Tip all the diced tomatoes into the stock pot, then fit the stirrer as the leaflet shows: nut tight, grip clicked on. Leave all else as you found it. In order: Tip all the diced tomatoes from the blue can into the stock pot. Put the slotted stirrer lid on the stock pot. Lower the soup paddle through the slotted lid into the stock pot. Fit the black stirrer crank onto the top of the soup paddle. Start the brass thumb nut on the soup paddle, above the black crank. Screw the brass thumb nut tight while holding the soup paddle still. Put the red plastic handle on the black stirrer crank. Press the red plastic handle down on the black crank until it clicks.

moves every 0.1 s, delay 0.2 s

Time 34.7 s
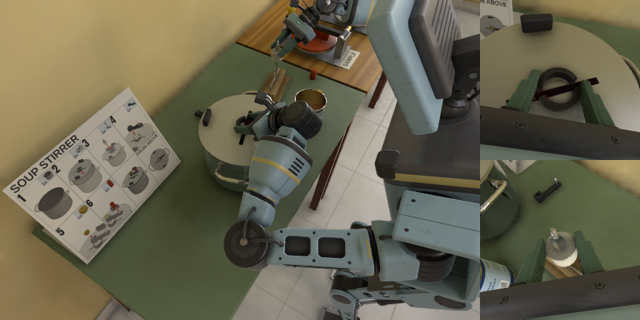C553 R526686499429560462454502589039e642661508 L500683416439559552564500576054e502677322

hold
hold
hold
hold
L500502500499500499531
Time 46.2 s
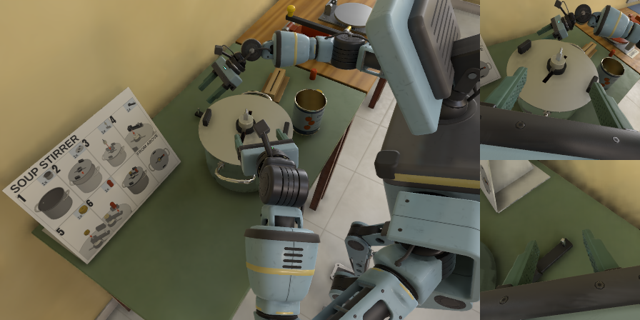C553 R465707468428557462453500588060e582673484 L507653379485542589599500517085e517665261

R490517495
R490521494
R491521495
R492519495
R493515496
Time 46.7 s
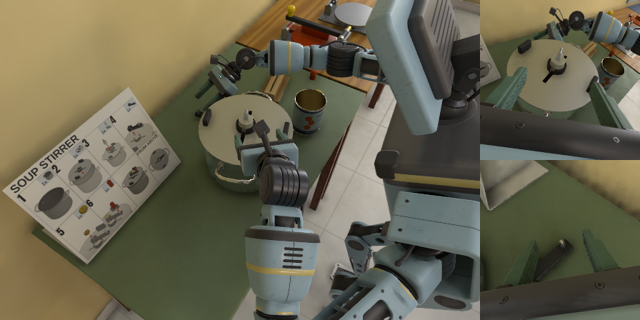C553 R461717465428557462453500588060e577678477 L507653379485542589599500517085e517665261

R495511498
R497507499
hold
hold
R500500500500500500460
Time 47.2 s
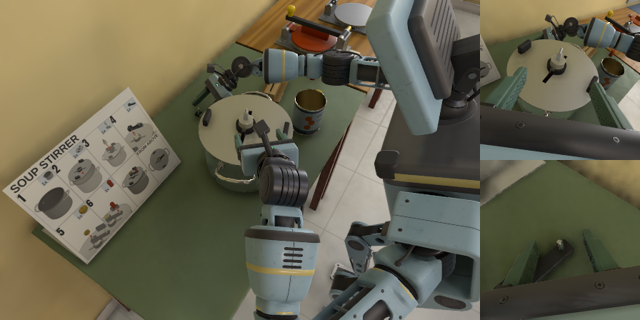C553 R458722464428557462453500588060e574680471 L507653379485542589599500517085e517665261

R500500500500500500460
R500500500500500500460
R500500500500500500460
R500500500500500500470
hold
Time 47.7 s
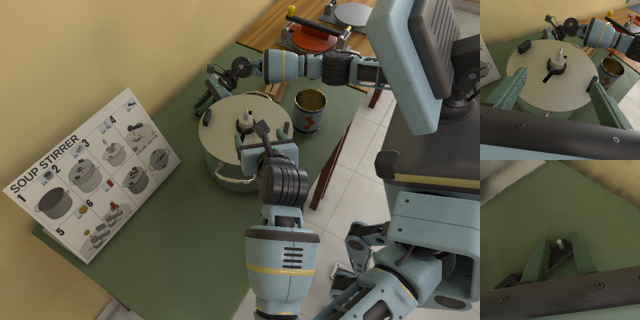C553 R458722464427557462453500588015e574680471 L507653379485542589599500517085e517665261

hold
hold
hold
hold
R500496500
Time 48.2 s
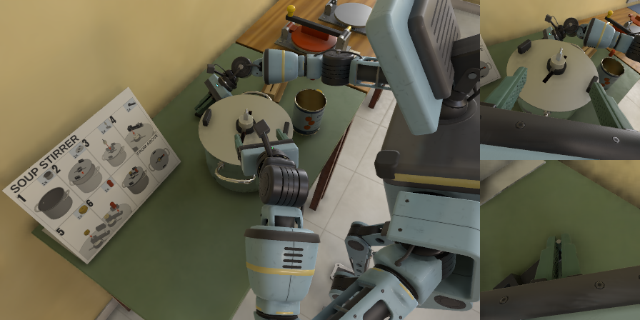C553 R458722464427557462453500588006e573680471 L507653379485542589599500517085e517665261

R500490500
R500480501500502500500
R500471501500505500500
R500460501500509500500
R500453501500513500500e510464522
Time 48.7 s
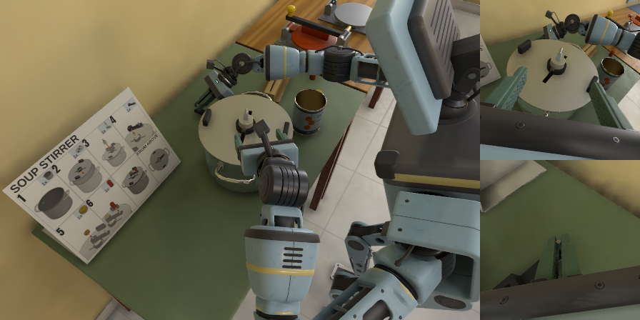C553 R458714464426557465457500590006e576676476 L507653379485542589599500517085e517665261

R500448501500516500500
R501447501499517500500
R502447500499517500500
R504447500499517500500
R506447498499518500500
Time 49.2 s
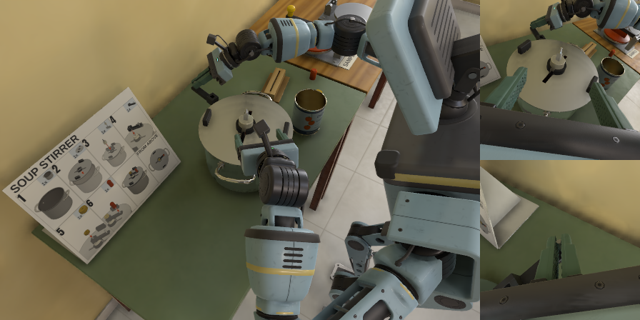C553 R459687464419557487484499599006e580654484 L507653379485542589599500517085e517665261

R509448496499518499500
R512450493499518499500
R516453490500517500500
R522459485500517500500
R527466480499517500500e504469491
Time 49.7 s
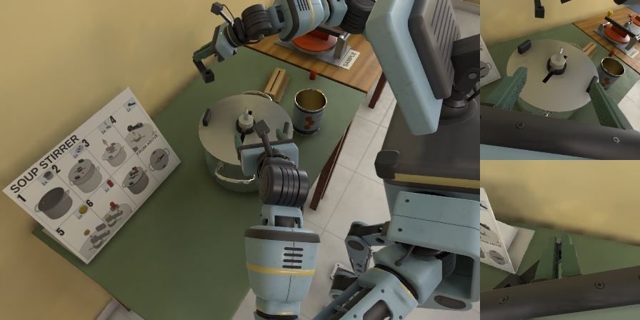C553 R465659462419557514516499599006e581635482 L507653379485542589599500517085e517665261

R533477475499518500500e504471490
R538488472500518499500
R540499470500517499500
R541505470499517499500
R541512470499517499500 L500500500
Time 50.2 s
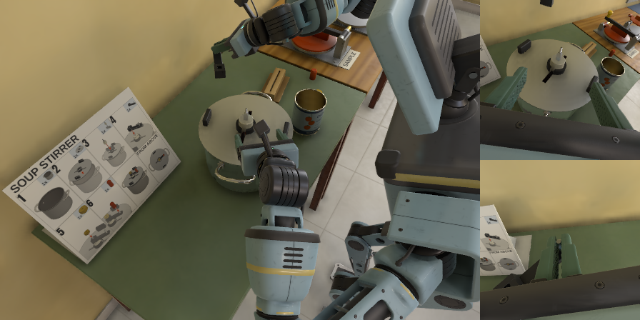C553 R483648449428557539547499588006e583621477 L507653379485542589599500517085e517665261

R539516470499517499500e490489480
R533517474500514499500
R525516480500510499500
R515513488499505499500
R507509495499502499500
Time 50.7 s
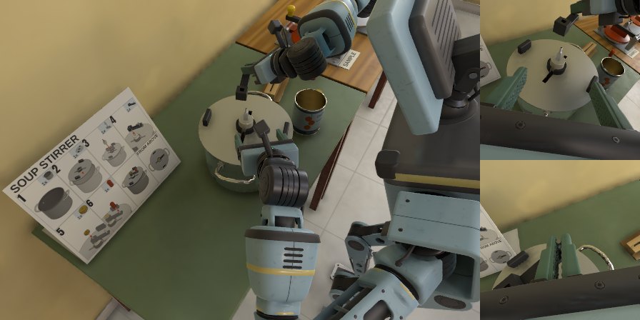C553 R502655435440556557569500573006e578617468 L507653379485542589599500517085e517665261

R503504498
R501502499
hold
hold
hold
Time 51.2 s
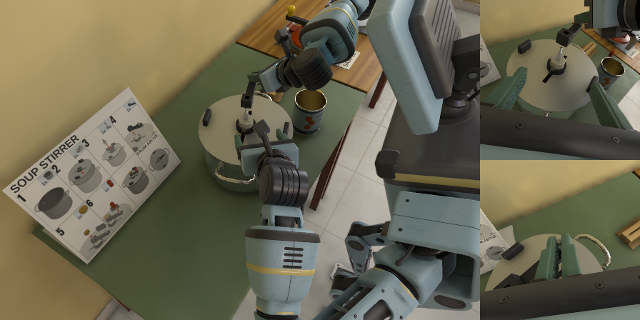C553 R504658434442557558570500571006e577618468 L507653379485542589599500517085e517665261

hold
R500501501500501500500
R500504502
R500508502501501501500
R500512501
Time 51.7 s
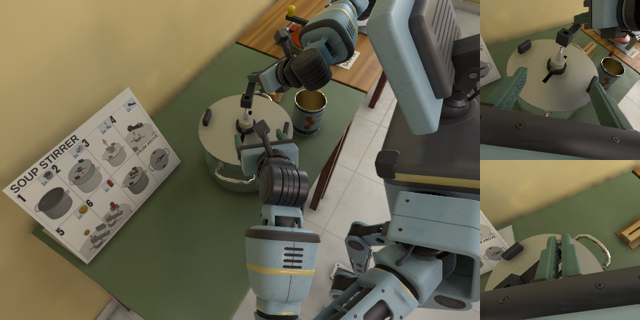C553 R504658434442557558571500571006e577618468 L507653379485542589599500517085e517665261

R500514500
R500514500
R500514500
R500514500
R500514500
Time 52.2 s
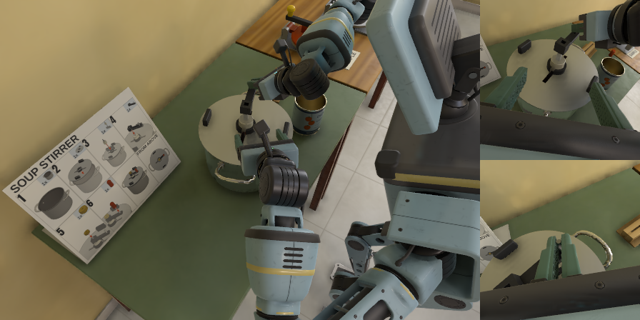C553 R504666434442556559571500570006e575622468 L507653379485542589599500517085e517665261

R500514500
R500512500
R500508500
R500504500
hold
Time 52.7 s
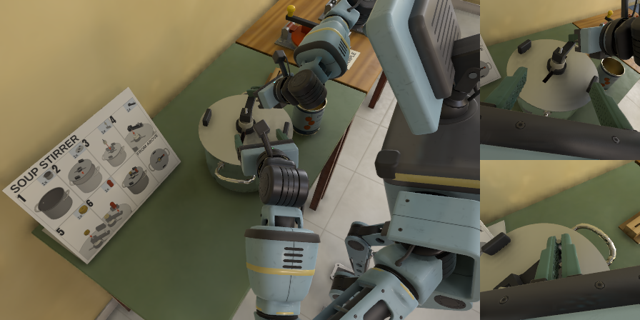C553 R504672434442556559571500570006e574625468 L507653379485542589599500517085e517665261

hold
hold
R500502500501500499540
R500502500501500499540
R500500500500500499540
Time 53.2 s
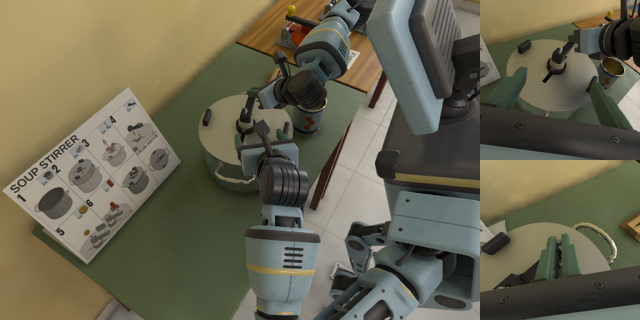C553 R504672434442557558571500570013e574626468 L507653379485542589599500517085e517665261

R501499500500500500532
hold
R500500500
R500499500 L500501501500500500482
R502496498 L499504505501500500500
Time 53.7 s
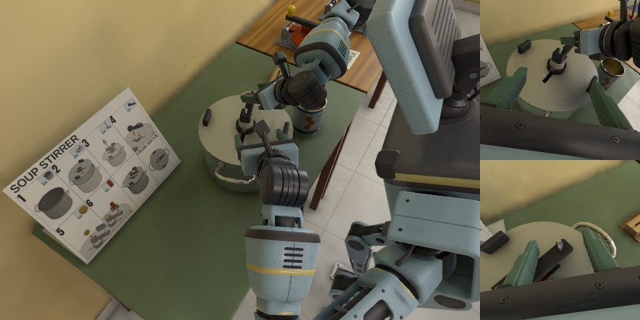C553 R504672434442557559571500570060e574626468 L507653379485542589599500517085e517665261

R505491495 L498509511503500500500
R509484492e504486496 L497517520505501501500
R514480492499499499500e507484498 L495523527507502501500
R520485501498497495500 L494526531508502501500
R525494513497495492500 L495526530508501502500
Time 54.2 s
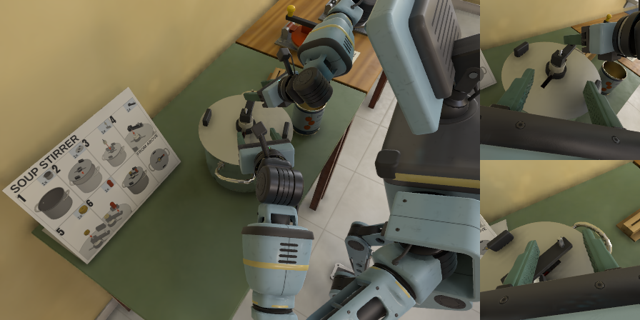C553 R508666431442557558571500571060e575621467 L506660387486535592599500515067e515671265

R529502526495492490500 L497519524506501502500
R532509533494491488500 L498512515504501501500
R533513536494490487500 L499505507502500500500
R533515535494490487500e547513540
R534516535494490487500
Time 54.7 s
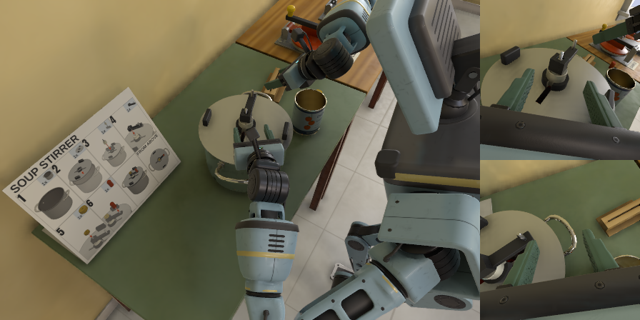C553 R524668445447573544559493581060e593623487 L504669398487526596599500513067e513681273

R534517535494490486500
R533520535494490486500
R532521534494490487500
R532524533495490487500e546519516
R531526531495490486500
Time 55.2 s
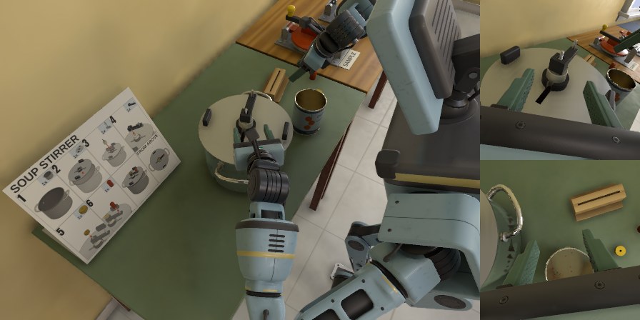C553 R542678464461588526540491591060e620634503 L504669398487526596599500514067e513681273

R530529530494490486500
R529532529494490487500
R528536528494490487500
R526537525495489486500
R524537523495490487500
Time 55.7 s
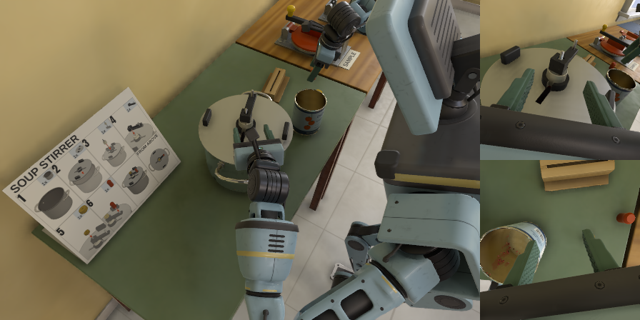C553 R558694480481598510520494598060e639645508 L504669398487526596599500514067e513682273

R521536520495491488500
R515528514496493491500e503505500
R510518509498496494500
R504507504499498497500
R502503501
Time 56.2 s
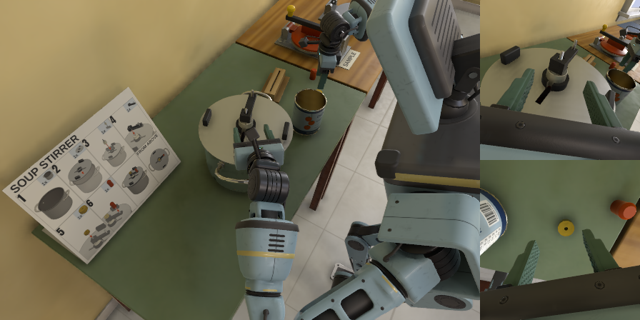C553 R568710489499600500504500600060e644650508 L504669398487526596599500514067e513681273

R500500500
L500500500
hold
R500504500
R501510501
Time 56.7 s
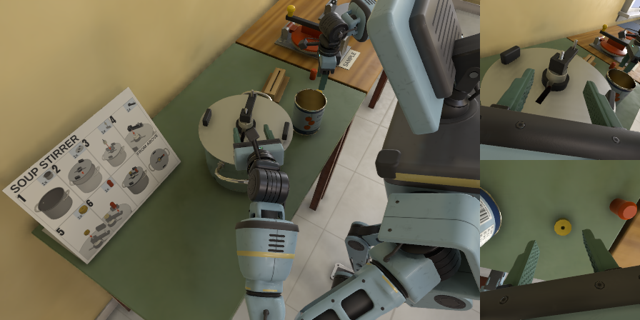C553 R569711490500600500504500600060e644650508 L504669398487526596599500514067e513681273

R502519503
R502526504
R501527502
R500523501
R500516500
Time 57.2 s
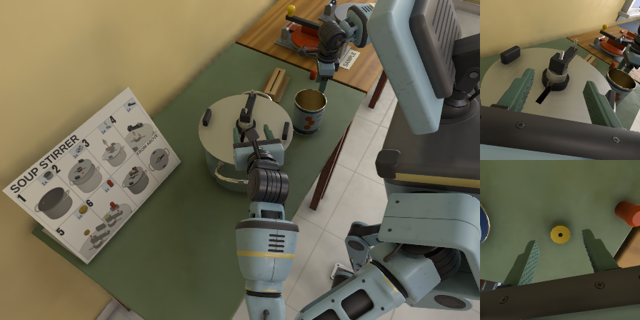C553 R569722491500600500504500600060e643653508 L504669398487526596599500514067e513681273

R500510500
R500504500
hold
hold
R500500500501500500460
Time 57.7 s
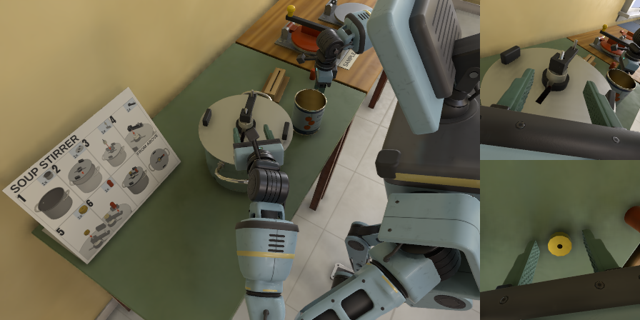C553 R569727491500600500504500600060e643655508 L504669398487526596599500514067e513681273

R500500500500500500460
R500500500500500500460
R500500500500500500460
R500500500500500500470
hold
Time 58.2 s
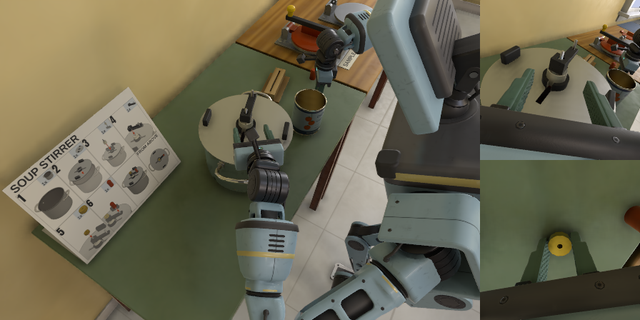C553 R569726491500600500504500600027e643655508 L504669398487526596599500514067e513681273

hold
hold
hold
R500495500
R500489499500498500500
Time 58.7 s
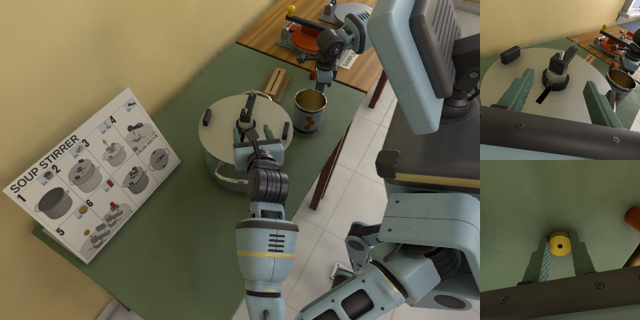C553 R569727491500600500504500600027e643655508 L504669398487526596599500514067e513681273

R497477496500495500500
R494465493500491500500e496487500
R490456489500487500500
R488452487500484500500
R486451484500483500500
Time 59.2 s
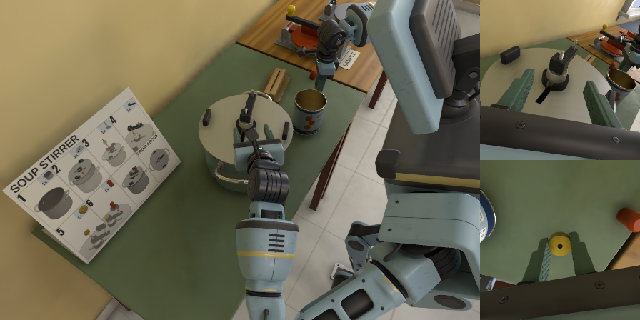C553 R567712488500600500491500600027e641650508 L504669398487526596599500514067e513681273

R484451482500482500500
R481453479500482500500e474477495
R479457476500483500500 Le499498499
R476460473500483500500
R474463471499483500500
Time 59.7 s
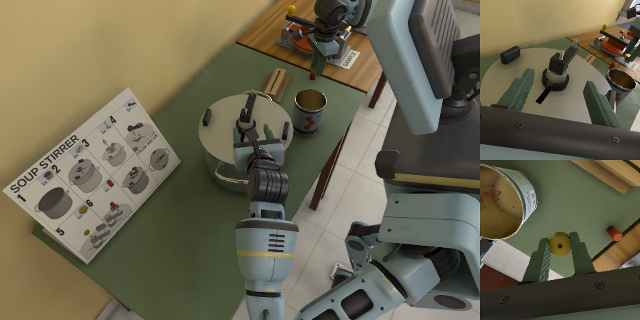C553 R558686478500600501459499591027e629639506 L504669398487526596599500514067e513681273

R472468468499482500500
R469472466500482500500
R467477464500483500500
R467481462500483500500
R466484461500482500500e459487474
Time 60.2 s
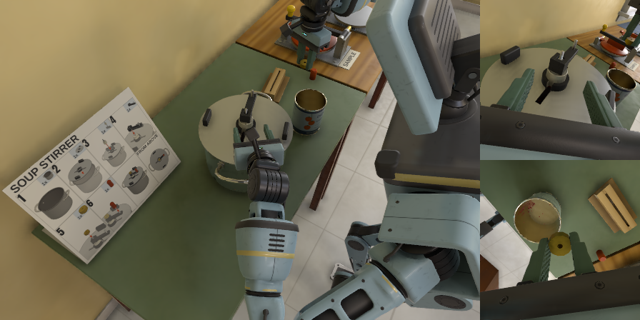C553 R542669460500600500431500573027e608629498 L504669398487526596599500514067e513681273

R465487461500482501500e461487471
R464490460500483501500
R464493460500483501500
R465495460500483500500
R465496460500483500500
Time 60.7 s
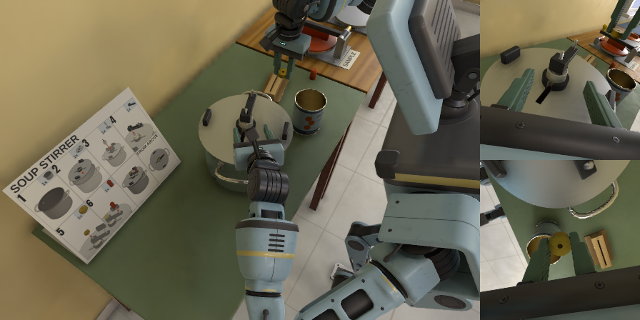C553 R523663438500600500411500546027e585624481 L504669398487526596599500514067e513681273

R465497460500483501500
R466498462500483501500
R471502467500486501500
R477505475500491501500
R486506486500495501500
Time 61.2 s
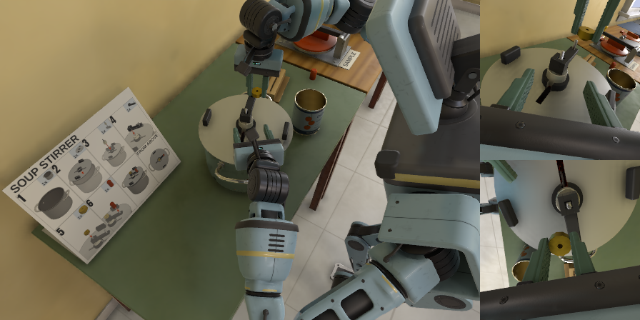C553 R505662417500600500401500517027e568625458 L504669398487526596599500514067e513681273

R493505494
hold
hold
hold
R500501500 L499503504
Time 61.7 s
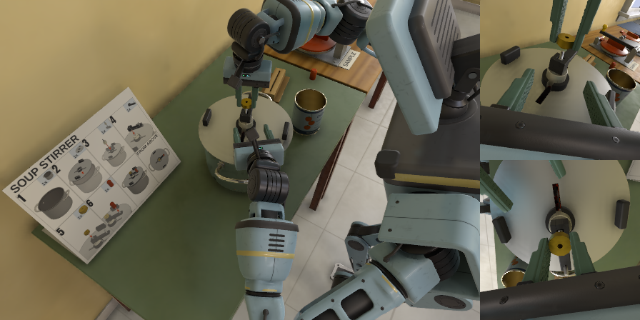C553 R501664413500600500401500513027e565626453 L504669398487526596599500514067e513681272

R500503500 L499506510
R499506500500500499500 L498510518499500500500
R499507500 L496513523498500500500
R500508500 L495514526498500500500
R500508500 L496514526498500500500
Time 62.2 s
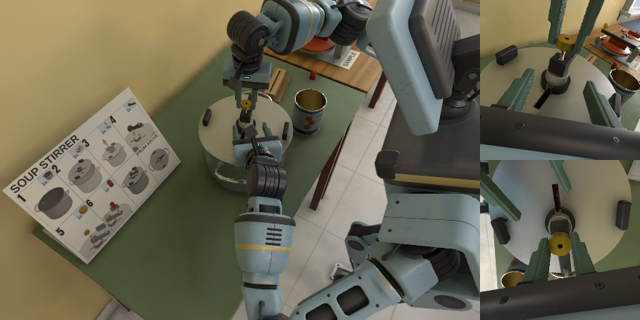C553 R501666413500600500401500513027e565627453 L503673405487527595599500513067e511685280

R500506500 L498512523
R500504500 L498509518
L498506512
L499503507
hold
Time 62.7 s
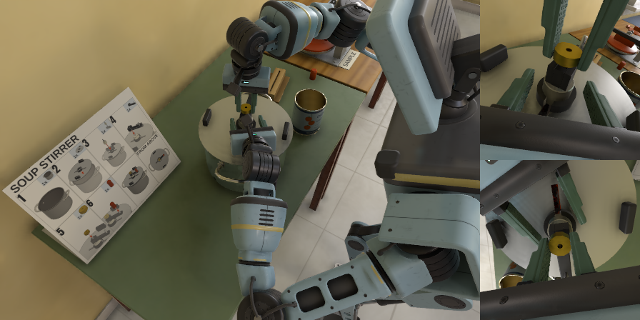C553 R501669413500600500401500513027e565629454 L502678416487529595599500513067e509690291

hold
L500500500500500500460
L500500500500500500460
L500500500500500500460
L500500500500500500460
